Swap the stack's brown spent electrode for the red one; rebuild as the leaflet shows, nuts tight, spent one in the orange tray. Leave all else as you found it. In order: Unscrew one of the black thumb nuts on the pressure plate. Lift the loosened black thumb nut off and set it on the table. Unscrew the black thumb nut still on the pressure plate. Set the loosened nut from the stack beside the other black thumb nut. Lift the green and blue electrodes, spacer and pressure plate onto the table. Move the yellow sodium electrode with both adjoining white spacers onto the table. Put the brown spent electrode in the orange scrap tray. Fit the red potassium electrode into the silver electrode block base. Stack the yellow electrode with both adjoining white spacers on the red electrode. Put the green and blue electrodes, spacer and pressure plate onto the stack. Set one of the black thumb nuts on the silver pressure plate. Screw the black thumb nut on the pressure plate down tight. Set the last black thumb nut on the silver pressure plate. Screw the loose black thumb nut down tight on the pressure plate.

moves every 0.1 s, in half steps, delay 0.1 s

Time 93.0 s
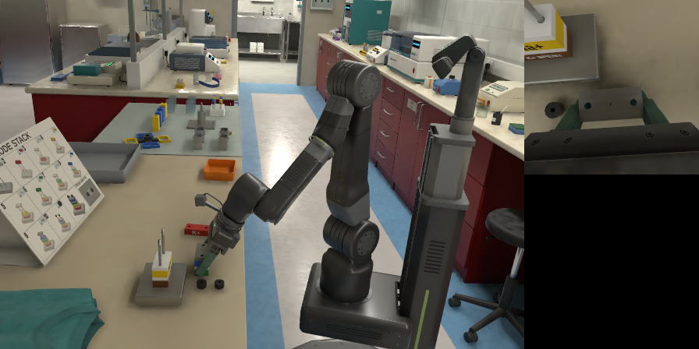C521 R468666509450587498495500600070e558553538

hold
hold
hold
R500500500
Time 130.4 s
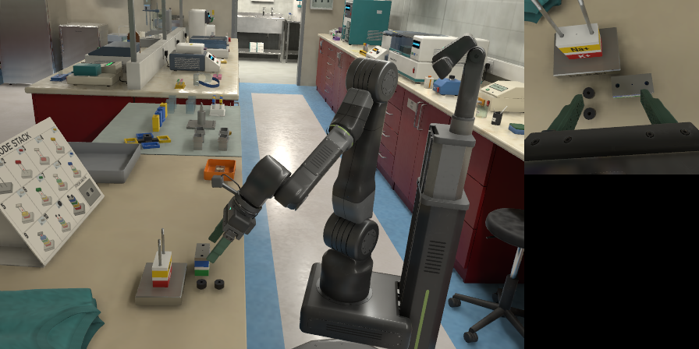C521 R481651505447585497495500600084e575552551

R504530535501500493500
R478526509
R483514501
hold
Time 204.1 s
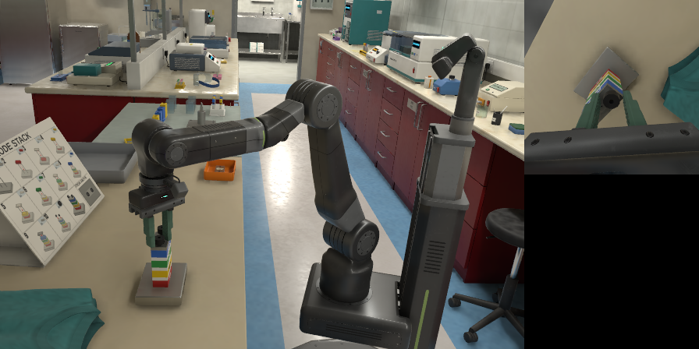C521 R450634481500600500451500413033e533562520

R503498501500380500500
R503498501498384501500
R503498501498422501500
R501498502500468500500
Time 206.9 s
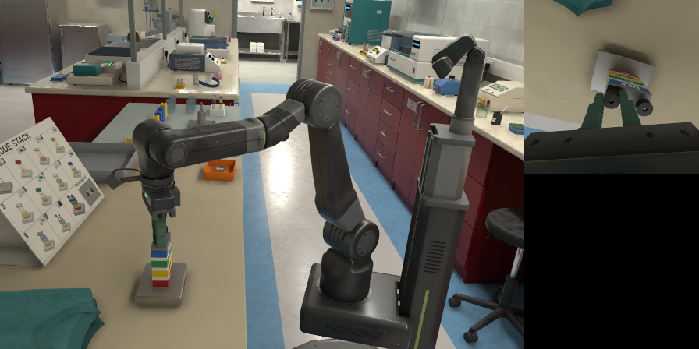C521 R450635481500600500481500598023e533562520

R499500503500618500500
R499500503500618500500
R499500503500620500500
R499500503500620500500
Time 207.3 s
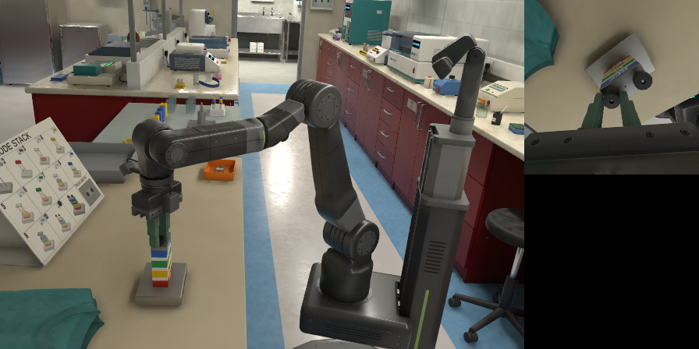C521 R450635480500600500565500576023e533562520

R499500503500618500500
R499500503500618500500
R499500503500620500500
R500500504500620500500
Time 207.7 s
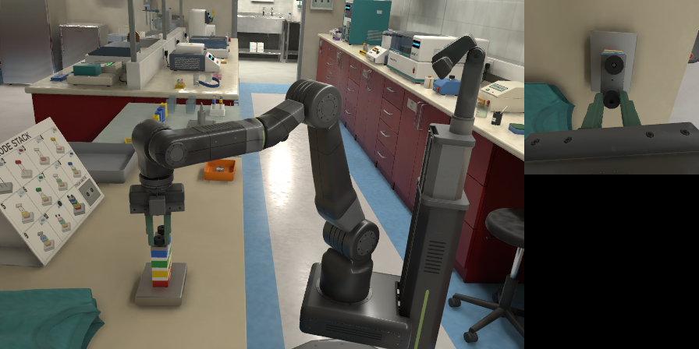C521 R450635480500600500600500497023e533562520

R502500504500616500500
R502500504500580500500
R502500504500532500500
hold
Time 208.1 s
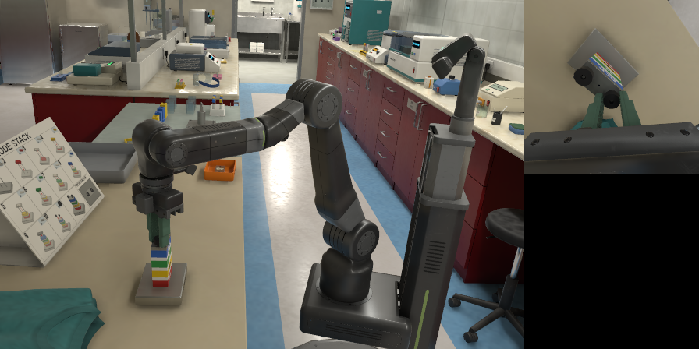C521 R450635480500600499575500434023e533562520

hold
R502500504502500499510
R502500504502500499509
R502500504500498500500
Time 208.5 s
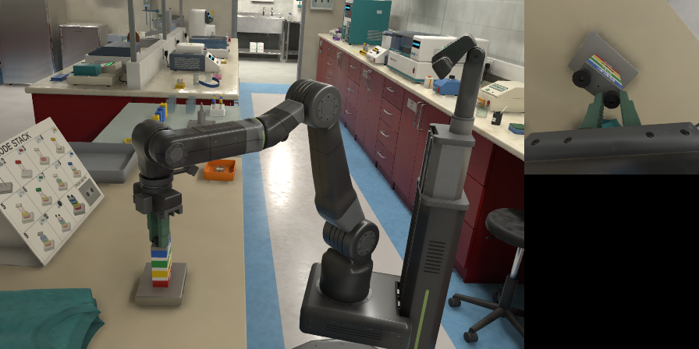C521 R450635480500600500574500433023e533562520

hold
hold
hold
R502498499500482500500
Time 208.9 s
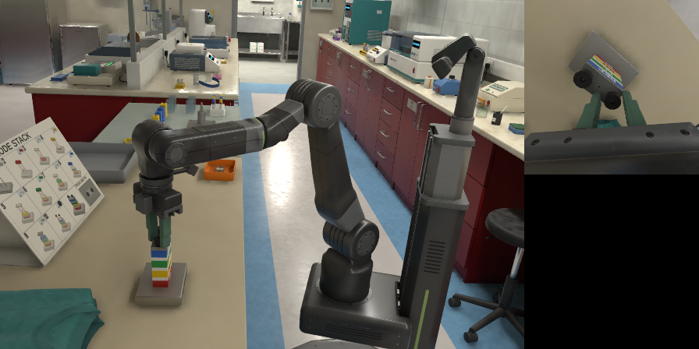C521 R450635481500600500575500434032e533562520

R502498499500436500500
R501498502500398500500
R501498502500384500500
R501498502500382500500
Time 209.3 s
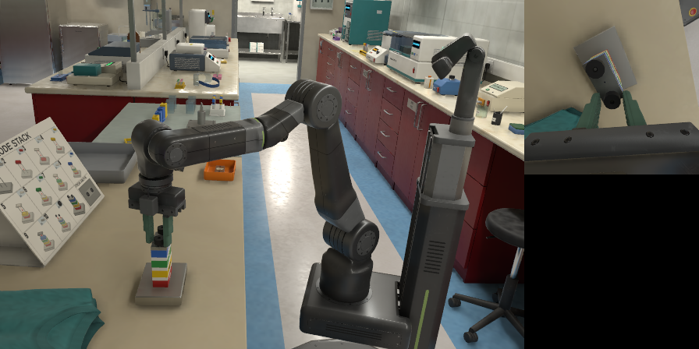C521 R450635481500600500600500492032e533562520

R503498501500382500500
R503498501498384501500
R503498501498384501500
R502498504500382500500
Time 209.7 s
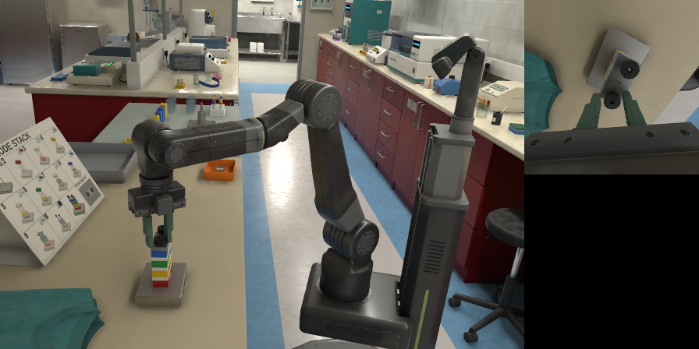C521 R450635481500600500569500572032e533562520

R501500502500382500500
R501500502500382500500
R503498501500382500500
R503498501500384500500
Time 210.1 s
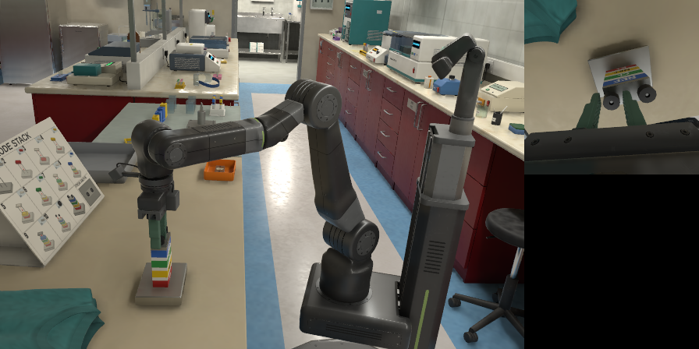C521 R450635481500600500487500599032e533562520

R503498501500384500500
R501498502500382500500
R501498502500382500500
R501498502498382501500
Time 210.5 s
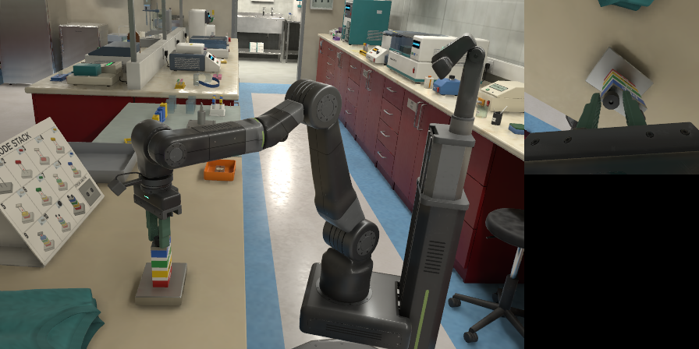C521 R450635481501600500415500553032e533562520

R503498501498382501500
R503498501501382502500
R503500501501384502500
R501500502500384500500
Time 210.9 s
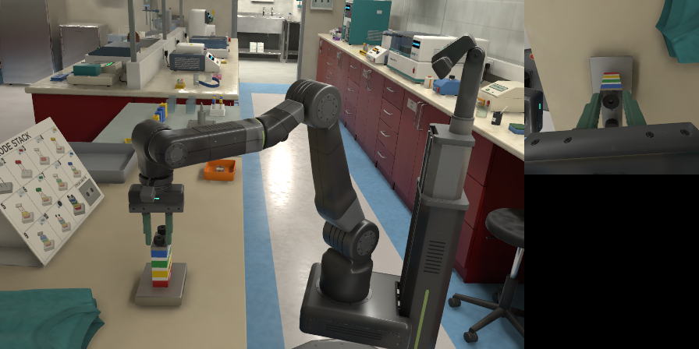C521 R450635480500600500405500468032e533562520

R501498502500382500500
R503498501500382500500
R503498501500382500500
R501498502500382500500
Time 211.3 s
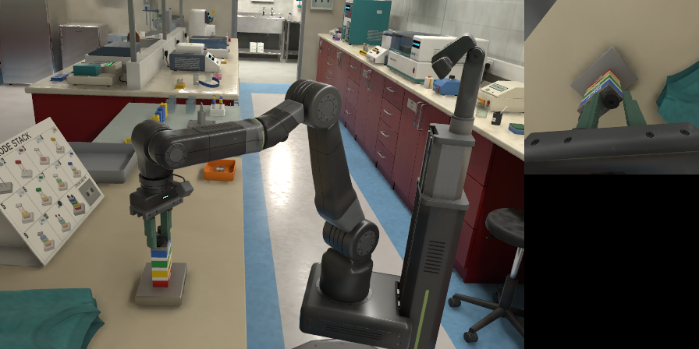C521 R450635481500600500465500406032e533562520

R501498502498384501500
R503498501498402501500
R503498501500446500500
hold
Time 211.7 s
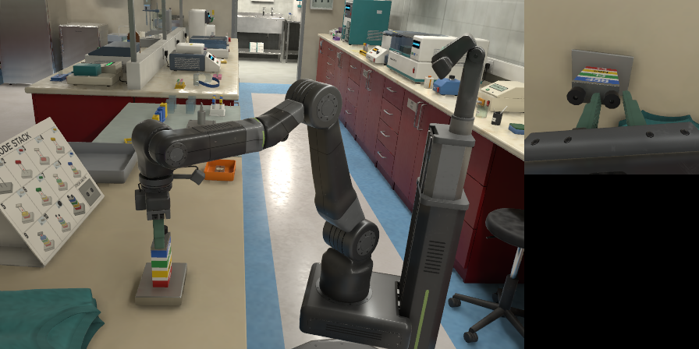C521 R450635480500600500531500405032e533562520

hold
hold
R502498504500500500481
hold
hold
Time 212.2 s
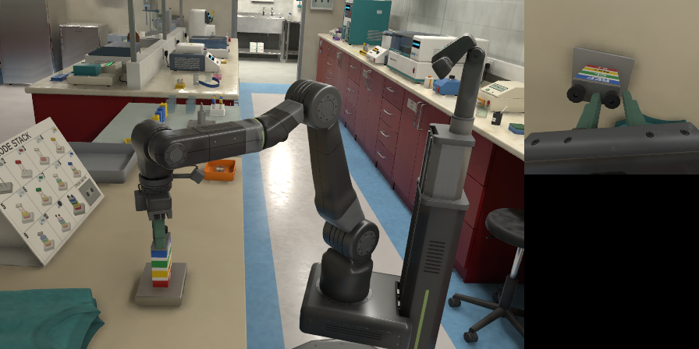C521 R450635481500600500532500405032e533562520

hold
hold
hold
R501498502500516500500
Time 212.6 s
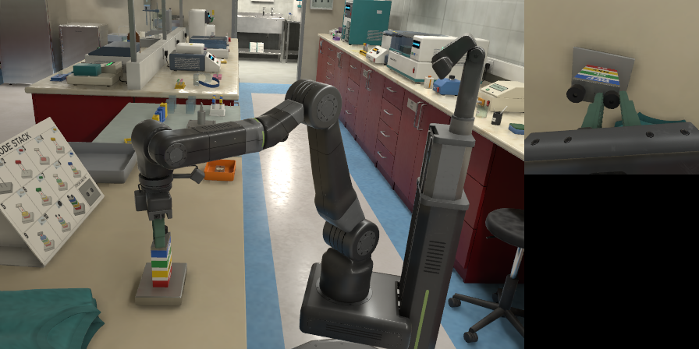C521 R450635480500600500532500405023e533562520

R501498502500556500500
R501498502500590500500
R501498502500602500500
R501498502500594500500
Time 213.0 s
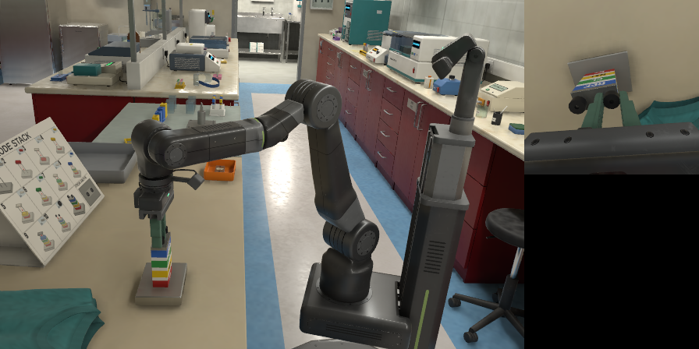C521 R450635481500600500475500403023e533562520

R501498502501566502500
R501498502501544502500
R501498502500536500500
R501498502500534500500
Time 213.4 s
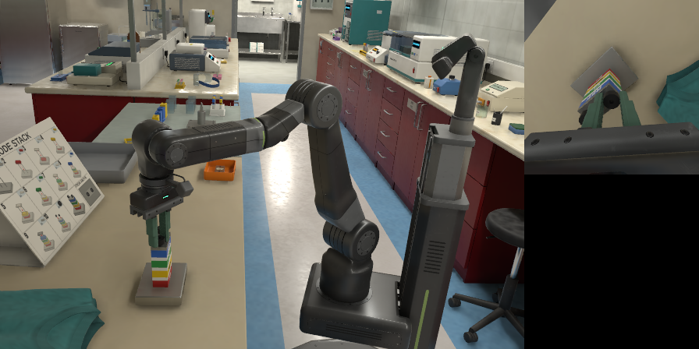C521 R450635481500600500439500421022e533562520

R501498502500534500500
R501498502500544500500
R501498502500572500500
R501498502500594500500
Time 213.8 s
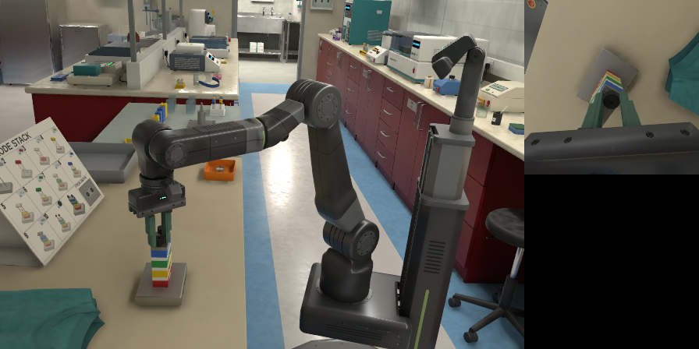C521 R450635481500600500414500450022e533562520

R501498502500602500500
R501498502500466500500
hold
hold
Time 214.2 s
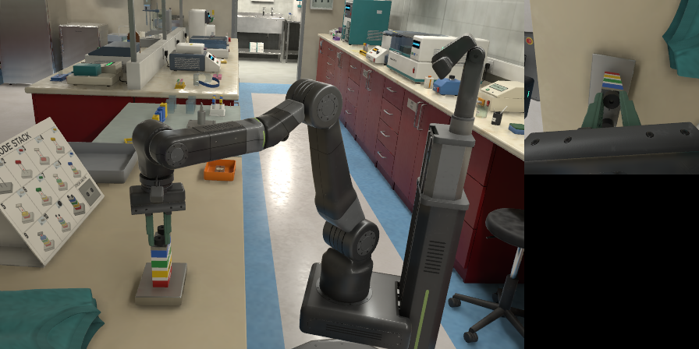C521 R450635481500600500410500456022e533562520

hold
hold
R501498502500546500500
R501498502500592500500
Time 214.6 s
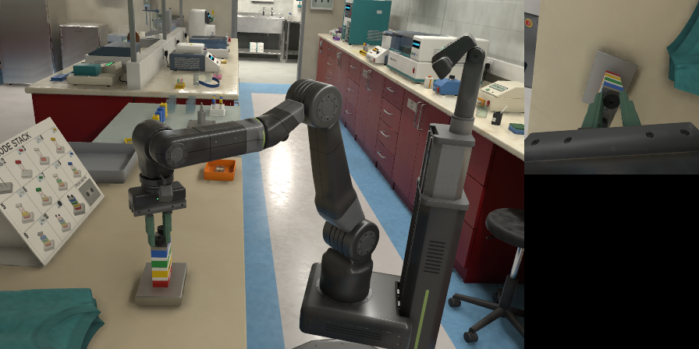C521 R450635481500600500406500465022e533562520

R501498502500608500500
R501498502500610500500
R501498502500612500500
R501498502500612500500
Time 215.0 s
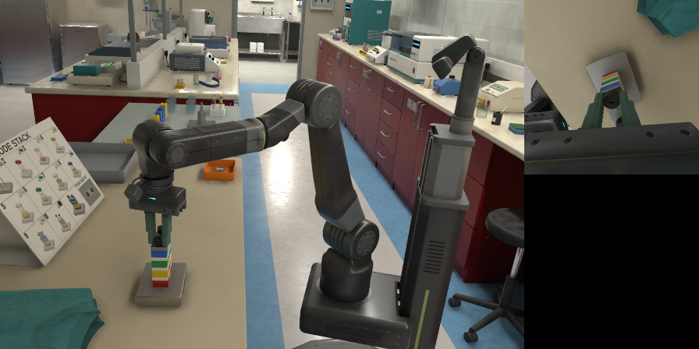C521 R450635481500600500410500545022e533562520

R501498502500612500500
R501498502500612500500
R501498502500612500500
R501498502500612500500
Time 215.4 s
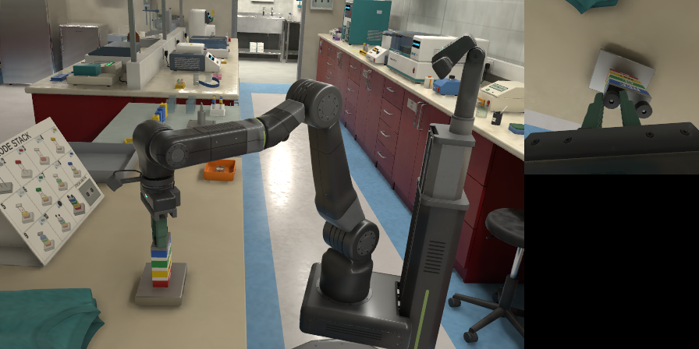C521 R450635481500600500473500596022e533562520

R499498503498612501500
R499498503498612501500
R499498503498612501500
R499498503498608501500
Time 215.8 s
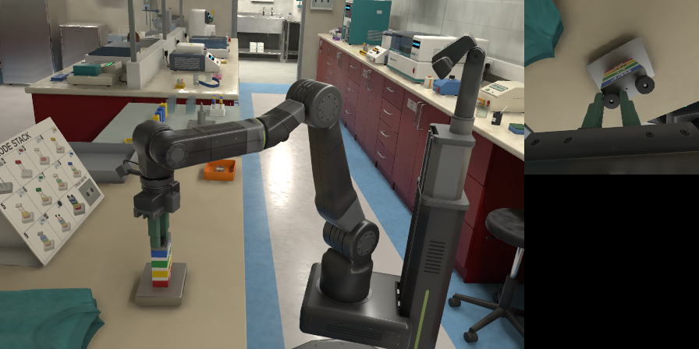C521 R450635480500600500553500585022e533562520

R499498503498588501500
R499498503498568501500
R500498504498558501500
R500498504500556500500
